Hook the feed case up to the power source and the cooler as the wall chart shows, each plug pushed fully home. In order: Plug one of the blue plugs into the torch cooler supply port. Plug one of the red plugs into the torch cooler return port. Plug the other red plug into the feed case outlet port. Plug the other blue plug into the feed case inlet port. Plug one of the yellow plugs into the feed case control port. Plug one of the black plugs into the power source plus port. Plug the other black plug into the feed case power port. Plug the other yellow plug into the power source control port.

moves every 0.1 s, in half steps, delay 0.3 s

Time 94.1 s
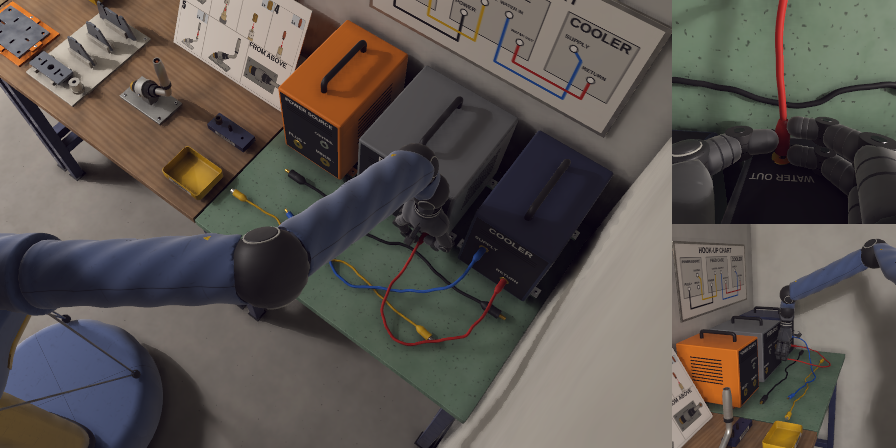C564 R549850417505600507419500558008t500483658i515512661m485514660e472717340

R497496497
Rt500508496i500490495m500494497
hold
Rt500509495m500493497
R497496497
Rt500510495i500489494
Rt500511494m500492496
hold
R497496497
Rt500505497i500494497m500496498
R497498497t500499500i500500501m500501500
Rt500498500i500502500m500502500
Rt500497500i500503500m500503500
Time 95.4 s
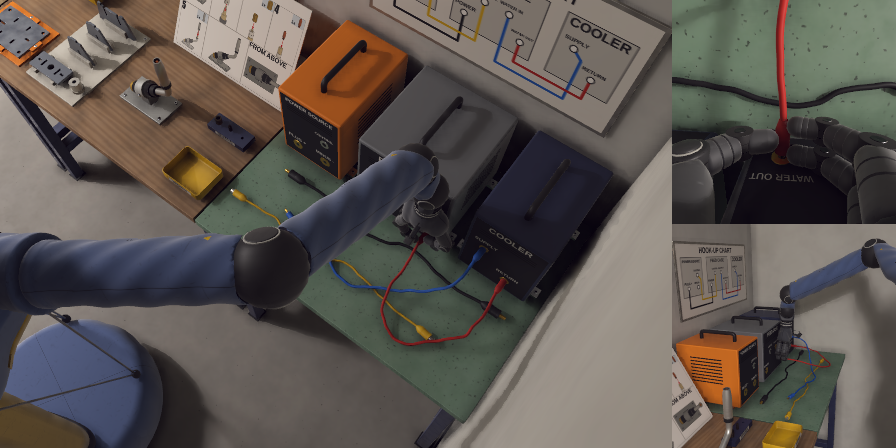C564 R549850417505600507419500558007t500483659i515512662m485514660e472717339

Rt500496500i500504499m500504500
Rt500494500i500510499m500507500
Rt500497500i500510499
Ri500506499m500503500
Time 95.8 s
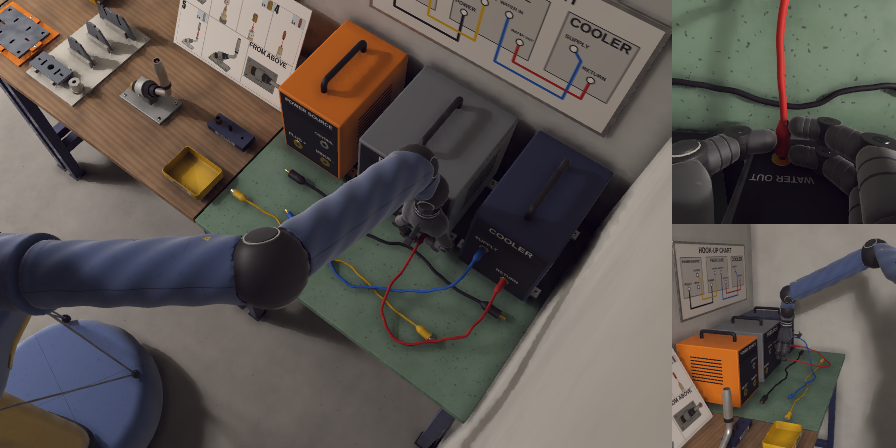C564 R549850417505600507419500559012t500481659i515514662m485516660e472717339

Ri500501499
hold
R497496499
Ri500499500
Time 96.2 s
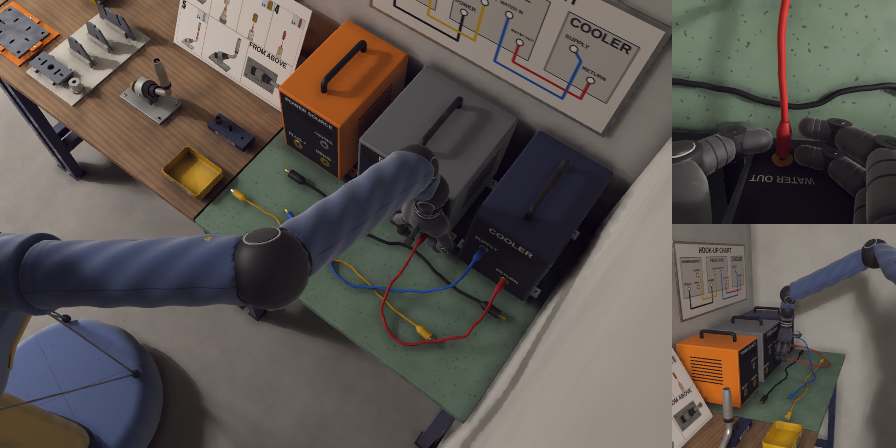C564 R549850417505600507419500559023t500477658i515523660m485522660e472717339

R494498496
R488500489
R488500489
hold
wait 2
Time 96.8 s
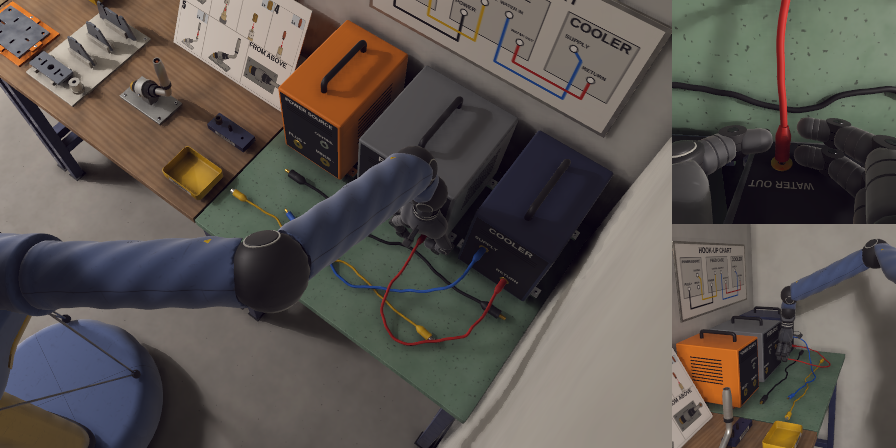C564 R548851416505600507419500559022t500477659i515522660m485522660e472717338

hold
hold
R496494495
hold
hold
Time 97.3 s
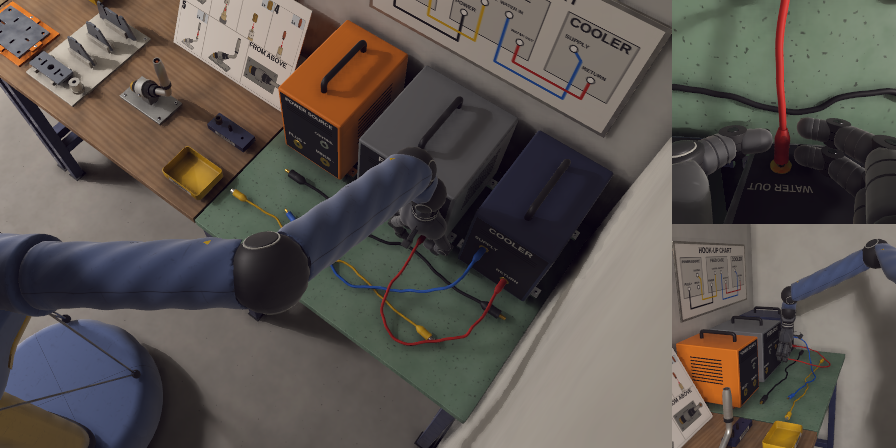C564 R548851416505600507419500559022t500477659i515522660m485522660e472717338

hold
Rt500505500i500495500m500495500
hold
Ri500495500m500495500
Rt500503500i500495500m500495500
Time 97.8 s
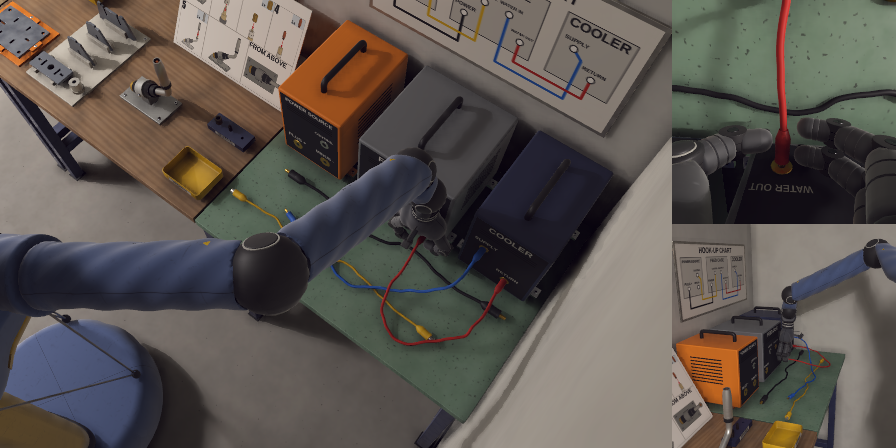C564 R548851415505600507419500559022t500477659i515522660m485522660e471717337

Rt500498500i500495500m500495500
Ri500495500m500501500
Ri500495500m500501500
R497496497i500495500
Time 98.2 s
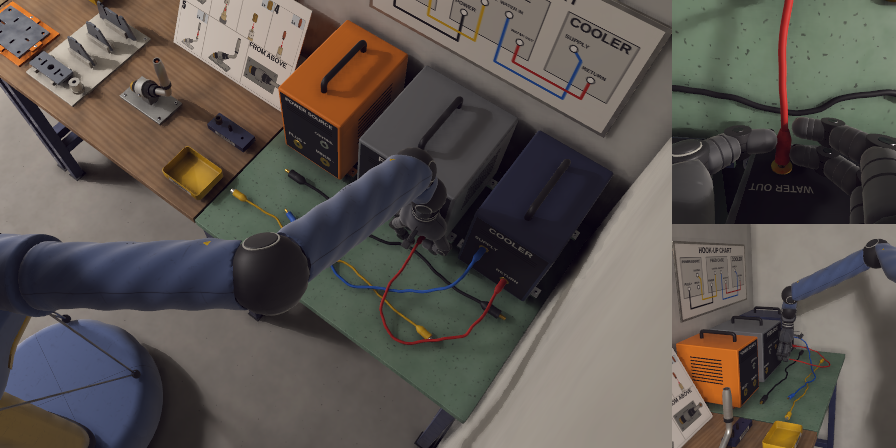C564 R548851415505600507419500559012t500482659i515516660m485517660e471717337

Ri500495500
Rt500504499i500498499m500497499
Rt500508497i500495497m500493497
Ri500496497m500494497
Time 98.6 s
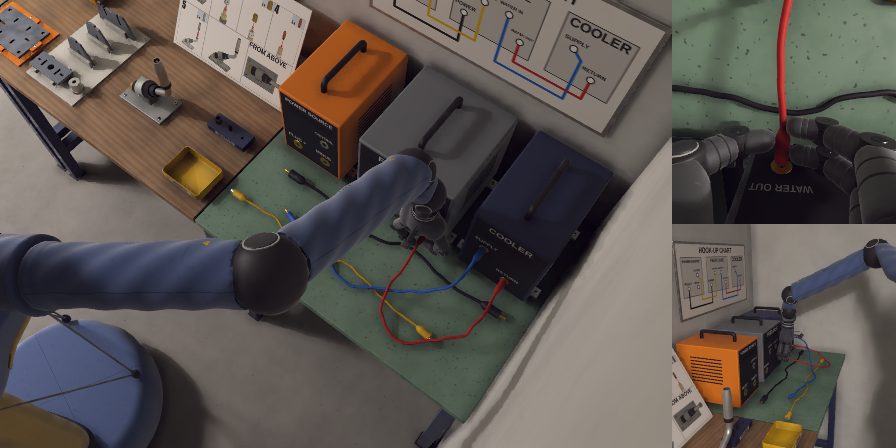C564 R547851415505600507419500559012t500480659i515511660m485517661e471717337

Rt500507497i500495497m500494498
Rt500508496i500493496m500493497
Rt500510495m500492496
Rt500509496m500493497
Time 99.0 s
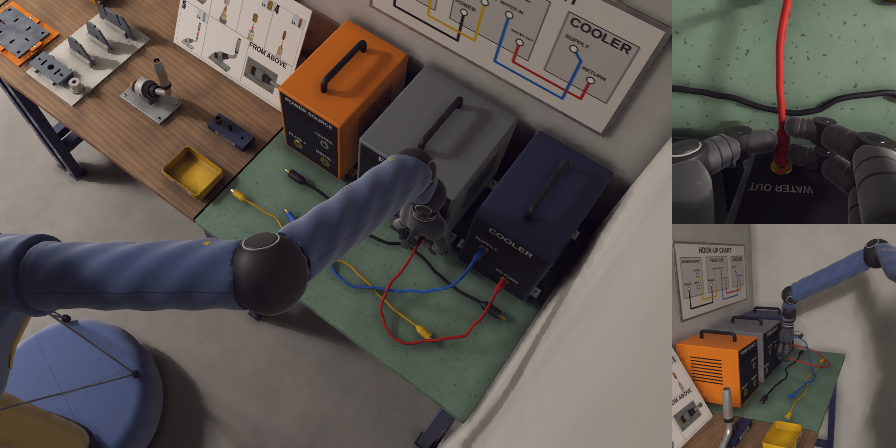C564 R547851415505600507419500559008t500482658i515510660m485515660e471717337

Rt500506497i500494497m500494498
R497496499t500504498i500496498m500496498
R498496501t500503499m500497499
R501498504
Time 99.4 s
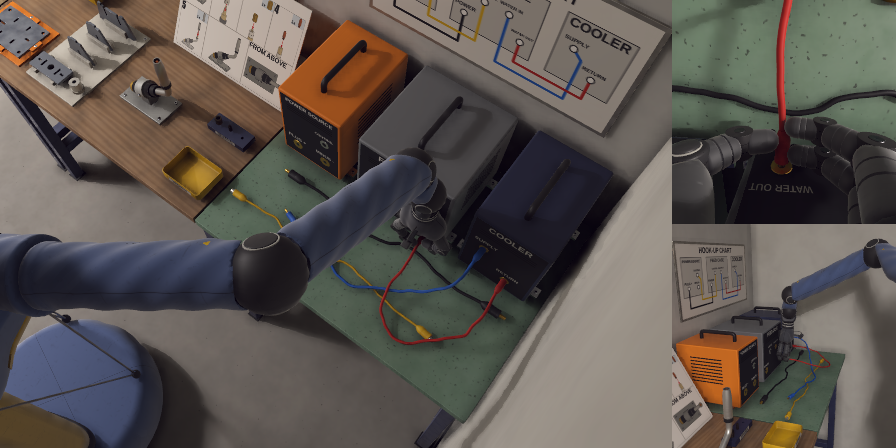C564 R547851415505600507419500559007t500483658i515510660m485515660e471717337

R503498508
R505496509i500496498
R506496511t500504498m500496498
R506496511
R505498509m500497499
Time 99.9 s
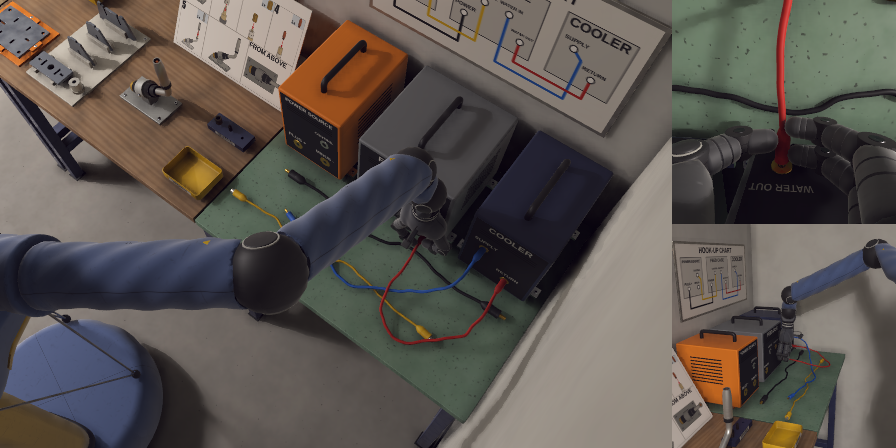C564 R548851416505600507419500559007t500482659i515510660m485515660e472718338

R504498507m500496499
R501498502
R497498499
Rt500506498i500494497m500495498
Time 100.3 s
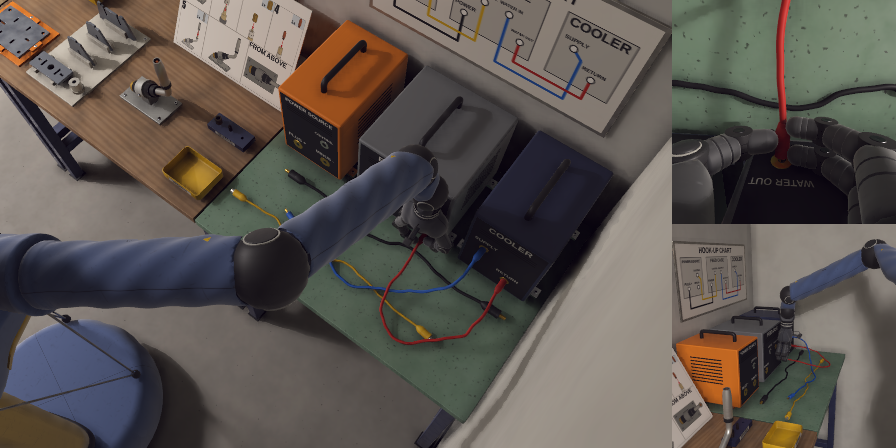C564 R548851417505600507419500559008t500483658i515511661m485514660e472718340

Rt500504499i500495498m500497499
hold
hold
R497496497
hold
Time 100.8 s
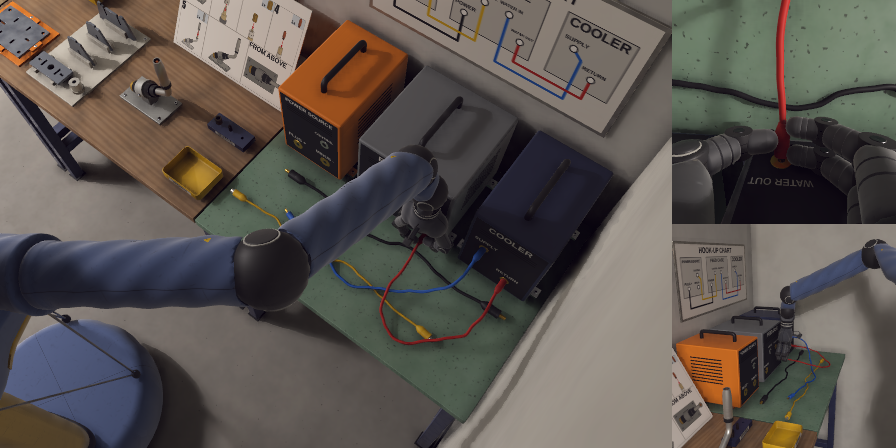C564 R548851417505600507419500559008t500482658i515511661m485514660e472718339

hold
hold
R497496497
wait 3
Ri500496498
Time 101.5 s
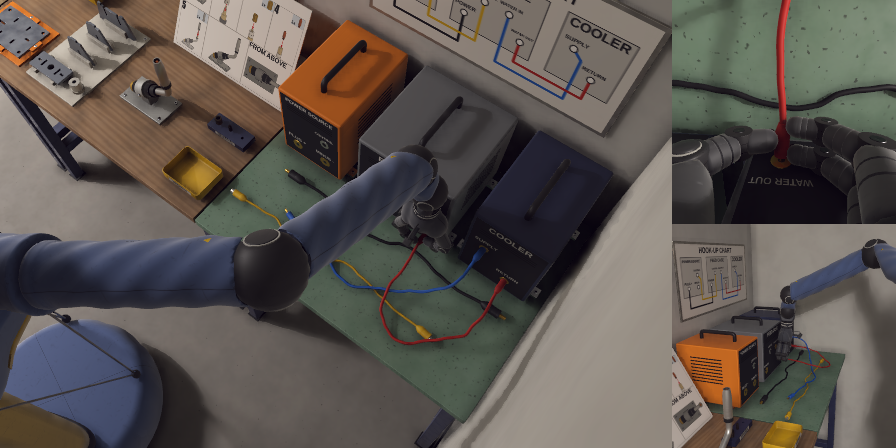C564 R548850417505600507419500559008t500482659i515511661m485514660e472717339

R497498499t500502499i500498499m500499499
R497500499t500499500i500501500m500501500
R497500499t500498500i500502500m500502500
Rt500497500i500503500m500503500
Rt500496500i500504500m500504500
Rt500494501i500509500m500506500
Rt500497500i500509499
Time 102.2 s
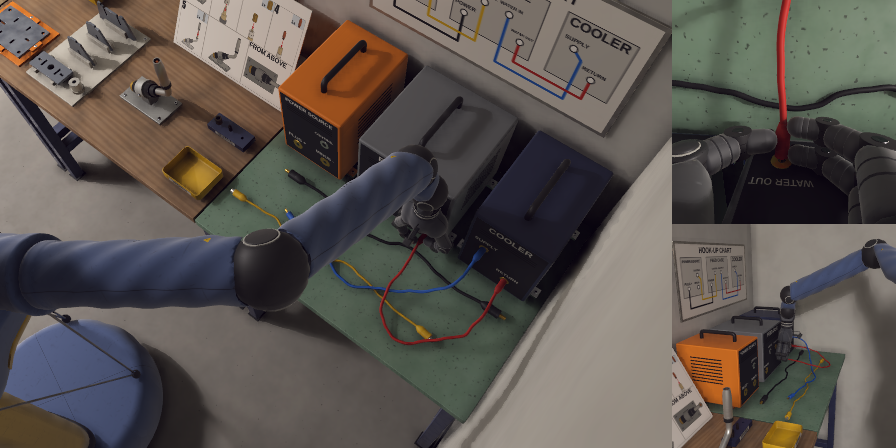C564 R548851417505600507419500559010t500481659i515513661m485515660e472718339

Rt500500499i500505499m500502500
Rt500502500
Ri500499500
R497496499t500501500
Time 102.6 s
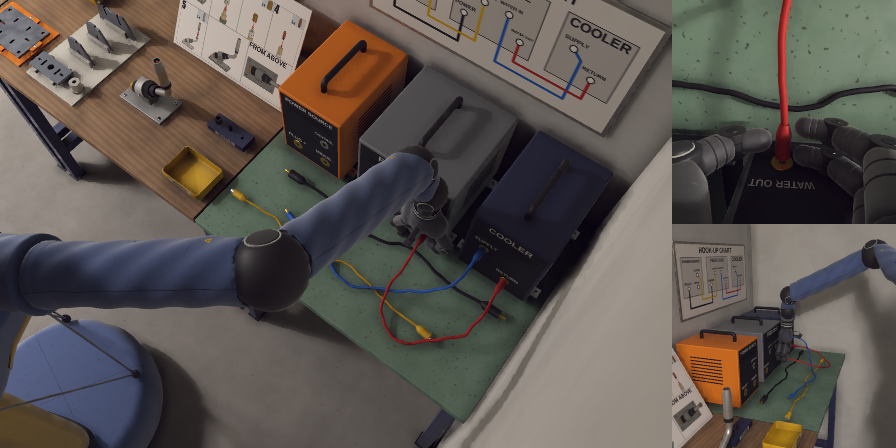C564 R548851417505600507419500559022t500476659i515521660m485521660e472718339

hold
R494498496
R490504489
R490504489
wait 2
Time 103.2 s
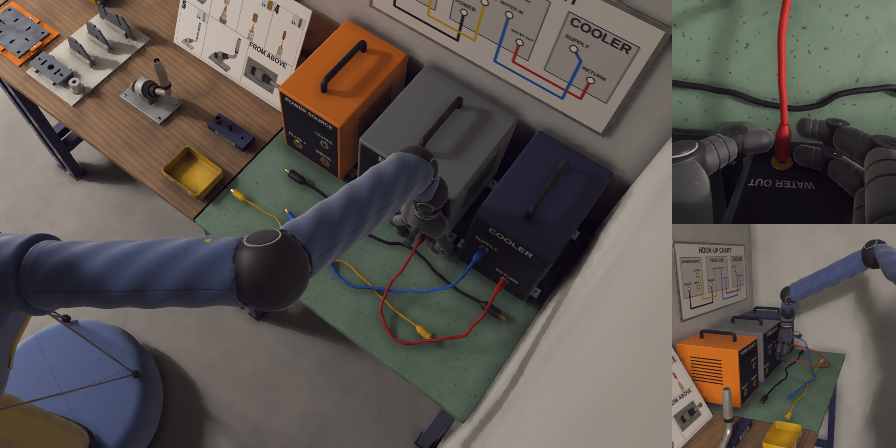C564 R548851417505600507419500559020t500478658i515521660m485521660e472718338

Rt500501500i500498500m500498500
Rt500504500i500495500m500495500
Ri500495500m500495500
Rt500504500i500495500m500495500
Rt500499500i500495500m500498500
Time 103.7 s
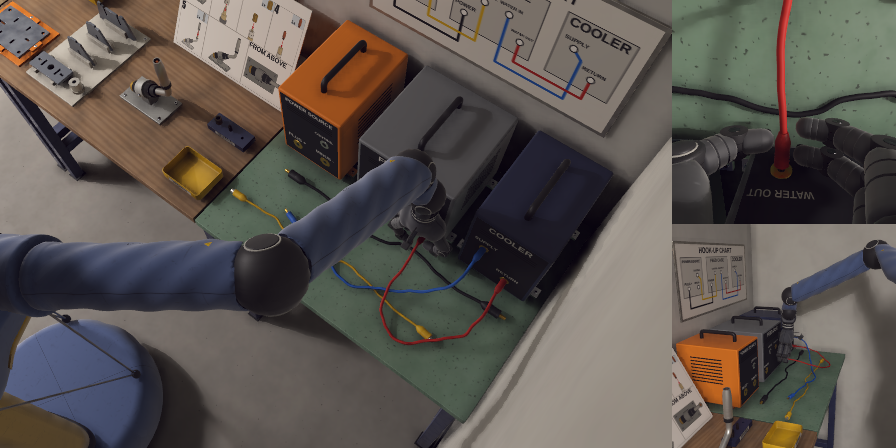C564 R547852415505600507419500559020t500478658i515520660m485521660e472718337

Rt500498500i500495500m500500499
Ri500495500
Ri500495500
Ri500495500
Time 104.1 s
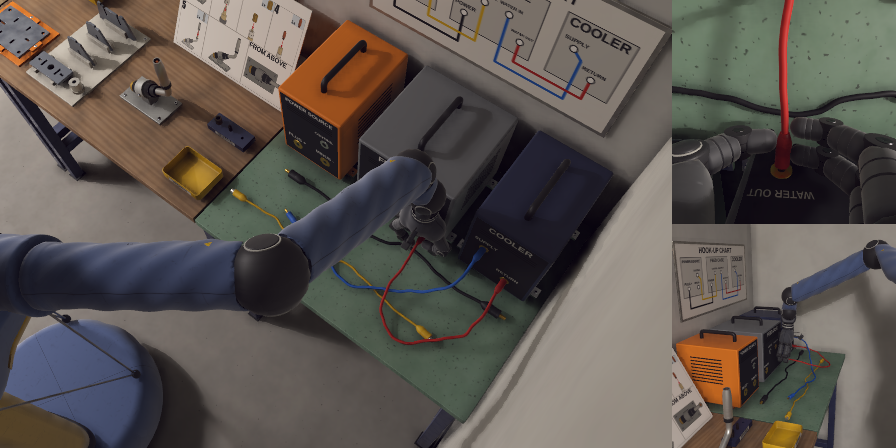C564 R547852415505600507419500559012t500482659i515515660m485517661e472718337

Rt500502499i500499499
Rt500506498i500497498m500497499
Rt500508497i500495497m500495499
Rm500495498
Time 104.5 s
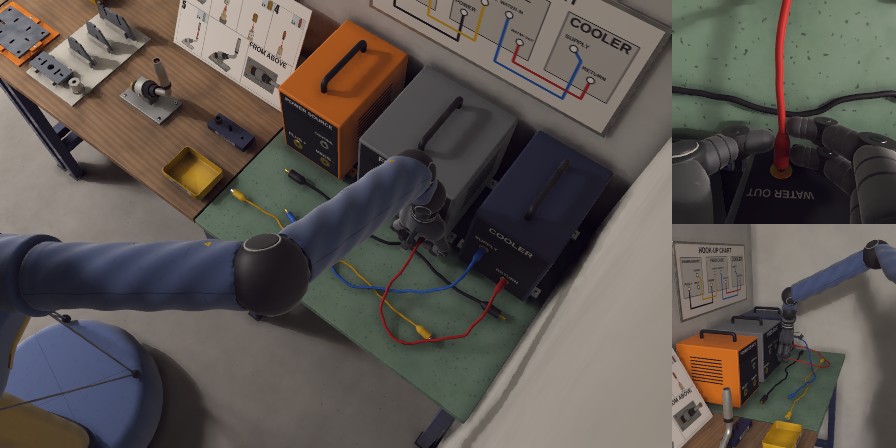C564 R547852415505600507419500559012t500479659i515510661m485517660e472718337

Rt500508496i500493496m500494497
Rt500509495i500492496m500493497
Rt500510495
Ri500492496
hold
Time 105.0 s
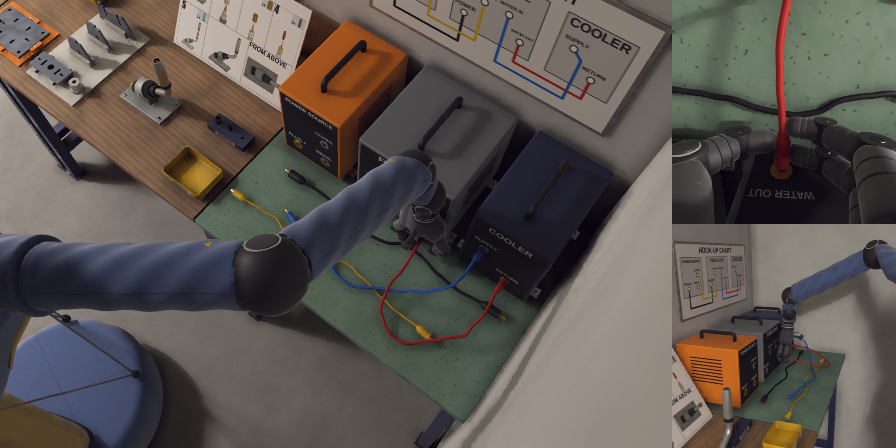C564 R547852415505600507419500559009t500482658i515510660m485515659e472718337

Rm500493497
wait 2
R498496501
R501496504
R504496507t500510495i500491496m500492497
R505496509t500511494i500490495m500491496
R506496511t500513493i500489494
R508496512i500488494m500490495
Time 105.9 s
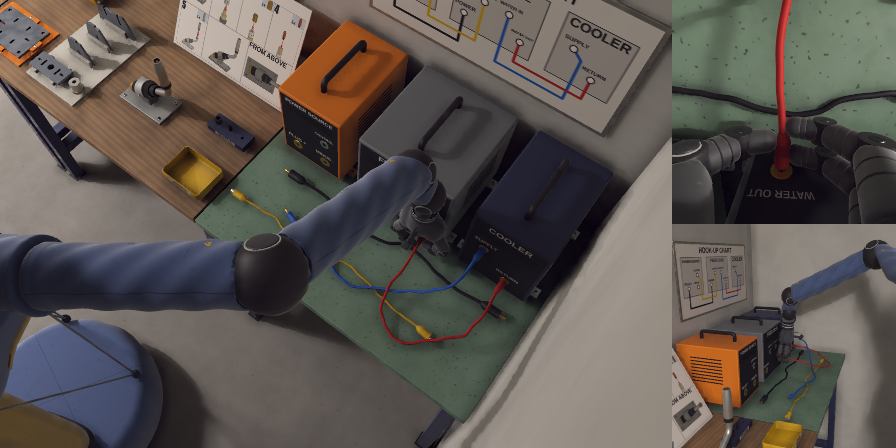C564 R548852415505600507419500559008t500482658i515510660m485515659e472718338

R508496512
hold
R505494509
R504494505
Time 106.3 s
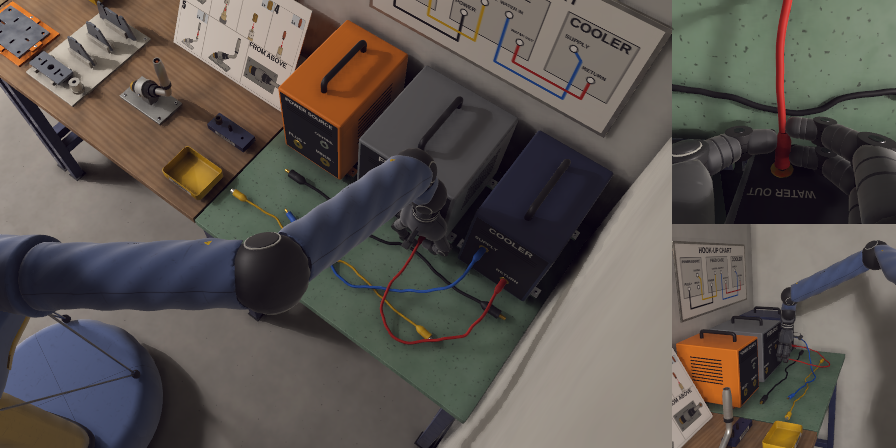C564 R548853416505600507419500559007t500483658i515510660m485515659e472719339

R504496505
R502496506
hold
hold
